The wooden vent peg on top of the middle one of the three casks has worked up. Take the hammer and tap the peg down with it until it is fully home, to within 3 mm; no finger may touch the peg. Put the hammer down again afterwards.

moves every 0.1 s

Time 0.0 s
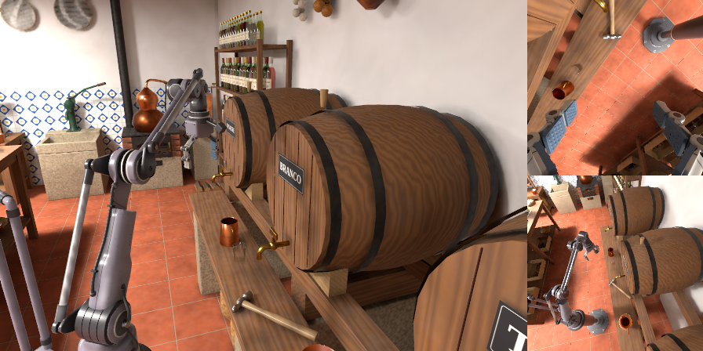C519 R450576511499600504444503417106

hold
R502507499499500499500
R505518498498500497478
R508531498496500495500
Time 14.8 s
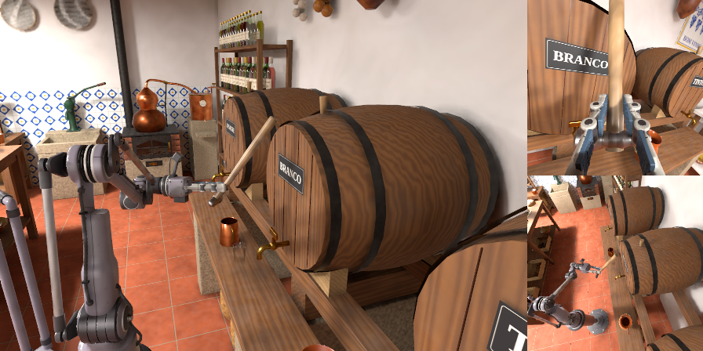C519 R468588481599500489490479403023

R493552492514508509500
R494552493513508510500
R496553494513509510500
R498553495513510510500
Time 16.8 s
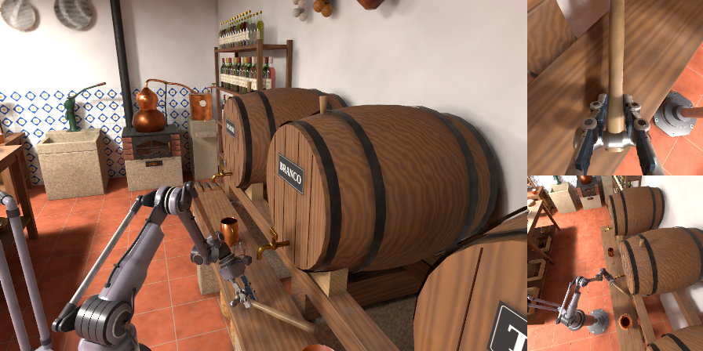C519 R489695494551580468446501416023

R502514503500500501500
R501508501
R500503500
hold
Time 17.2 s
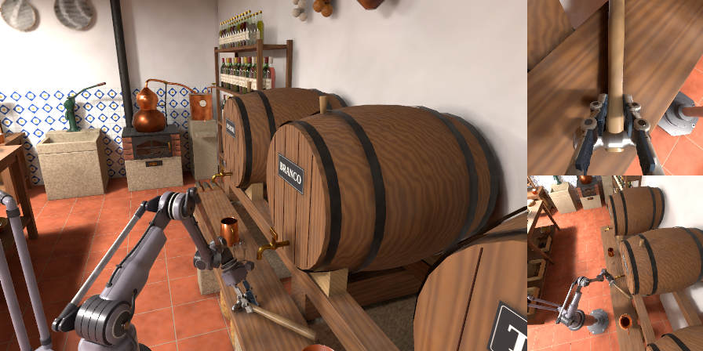C519 R489700495550581469446500416023

hold
R500501500499500500537
hold
hold
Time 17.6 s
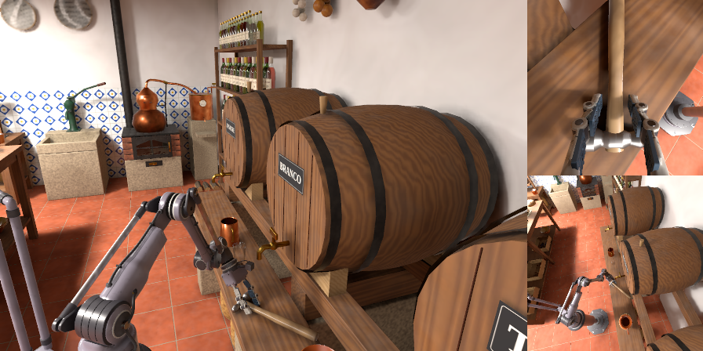C519 R489700495550581468446500416052

hold
hold
hold
R497494502500500500517
R492483505
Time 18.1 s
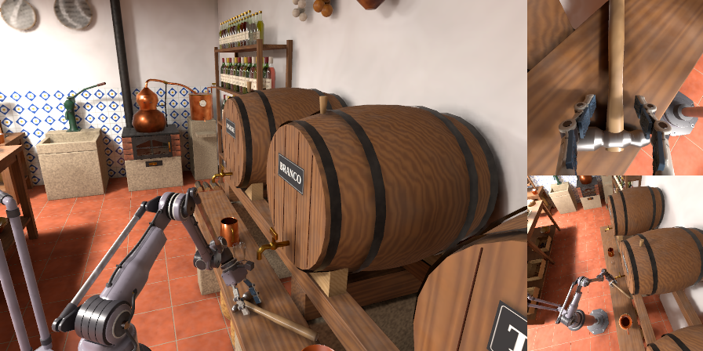C519 R489699495550581468446500416060

R485472507
R479464508
R475460507
R472460506
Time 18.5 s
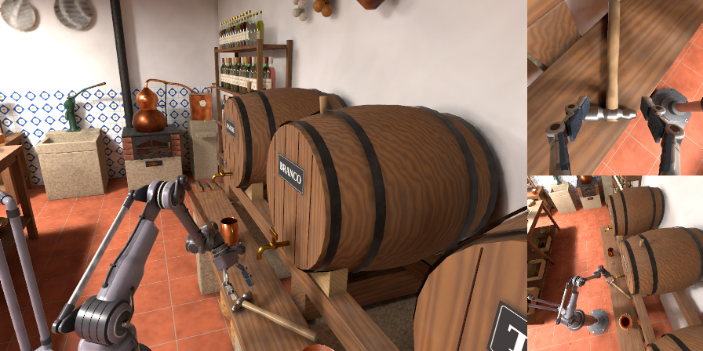C519 R480684498550581468446500416077

R474466504
R479474503
R487484502
R495494500
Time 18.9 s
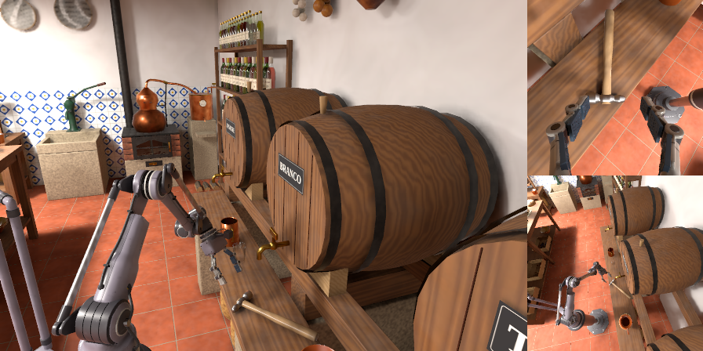C519 R471673499550581468446500416077

hold
hold
hold
R500500500
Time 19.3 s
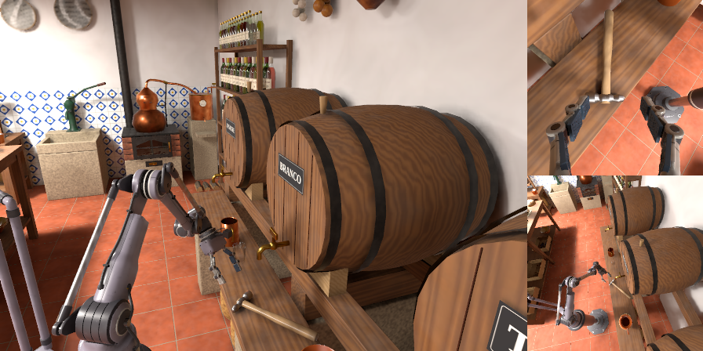C519 R471672499550581468446500416077

hold
hold
hold
hold
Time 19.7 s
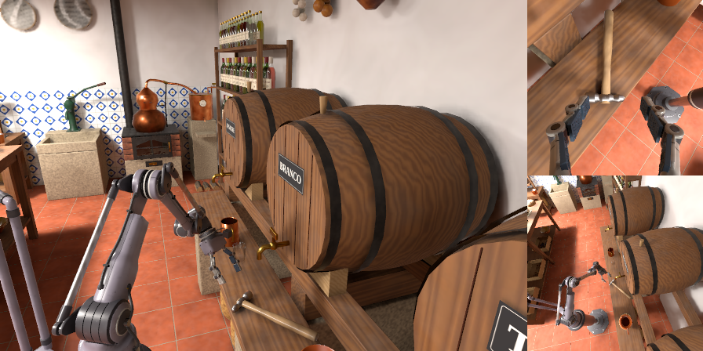C519 R471672499550581468446500416077

done
